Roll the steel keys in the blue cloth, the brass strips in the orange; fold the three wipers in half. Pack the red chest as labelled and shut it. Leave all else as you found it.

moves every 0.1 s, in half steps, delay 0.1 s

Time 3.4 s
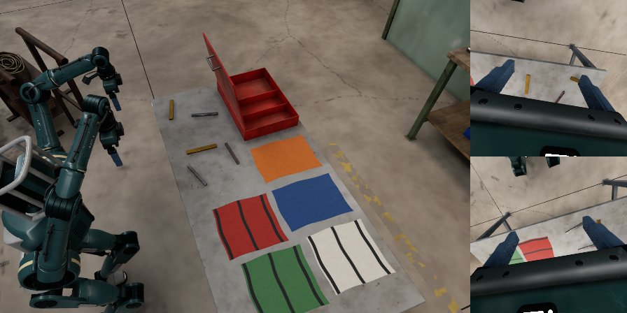C551 R390718433500600500473500596110e370701370 L367734518500600501473499596110e299706500

R500456500e488456505 L500456500e502458499
R498460499e498458499 L500460500e500460500
R502462501e505462497 L500462500e498460501
R500458500e500458500 L500460500e500458500
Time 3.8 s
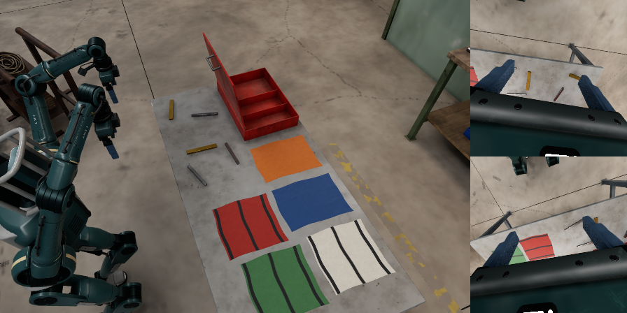C551 R390707433500600500473500596110e368691371 L367723518500600501473499596110e300696500

R500462500e509460496 L500462500e498460501
R500474500e514462487 L500474500e495464505
L500490500
hold
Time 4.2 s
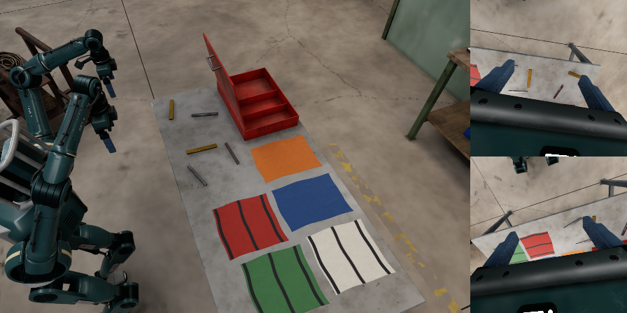C551 R390703433500600500473500596110e370684369 L367719517500600501473499596110e299689500

hold
hold
hold
hold
R504502499500498500500
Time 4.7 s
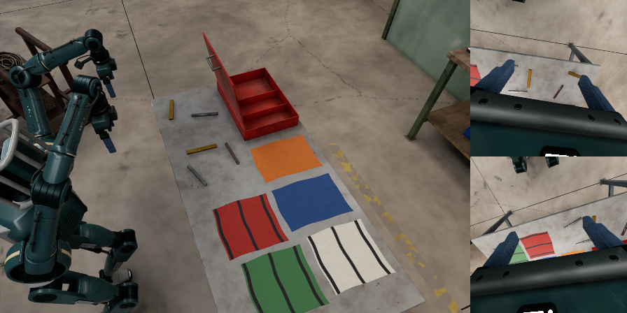C551 R390703433500600500473500596110e370684370 L367719517500600501473499596110e299689500

R511510497499494502500
R522522494497488503500
R536534491496480505500e537518494
R545544487496474507500e551524489
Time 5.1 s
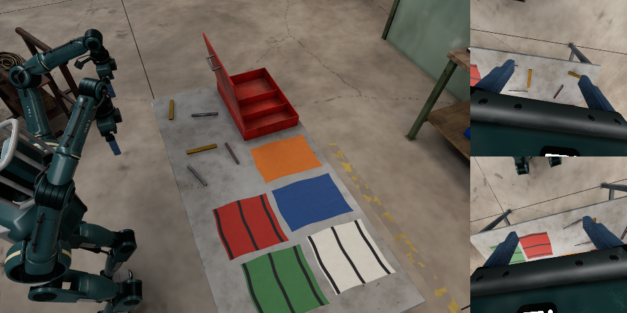C551 R395707431498600499464500593110e375686368 L367719518500600501473499596110e299690500

R552554485496468507500e558530485
R559566483496462507500e565538483
R564578480498456508500e570548480
R567586477497452510500e571558476
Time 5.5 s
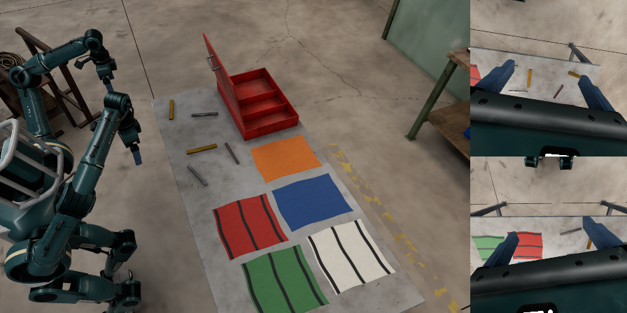C551 R408722428493600495439500579110e389695364 L367719518500600501473499596110e299690500

R565594474500448508500e574568473
R564602472502446507500e574578466
R562606471504446507500e566586462
R558608470507444506500e561592461
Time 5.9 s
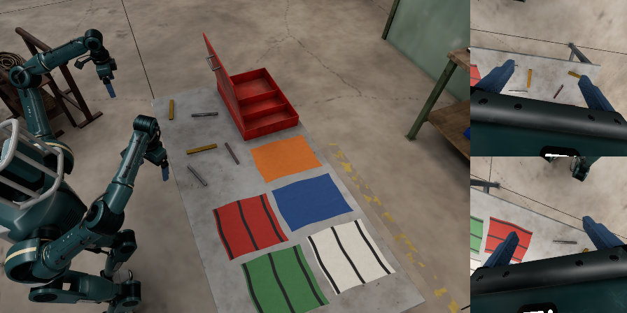C551 R424747421489599493410493544110e405712357 L367719518500600501473499596110e299689500

R553610467510444503500e555596459
R549608466510448501500e544600454
R545604465508452500500e533598457
R539600463509454498500e523594454
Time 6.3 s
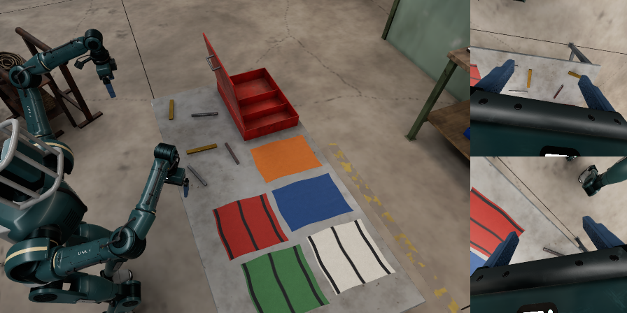C551 R433768414490599495401491510110e415733348 L367719517500600501473499596110e299689500

R533594461507458496500e513590452
R529584462506462493500e507584458
R525574463506466493500e502572463
R520564466504472495500e497562466
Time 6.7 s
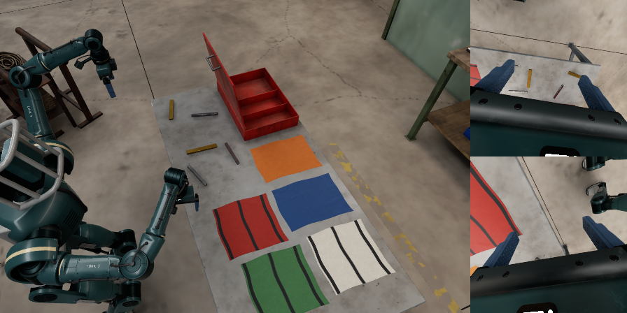C551 R440787406495600499402495480110e417752338 L367719518500600501473499596110e299690500

R517554469502476494500e494552469
R511544474502482494500e493542473
R508532479501488496500e493534479
R506518487501492498500
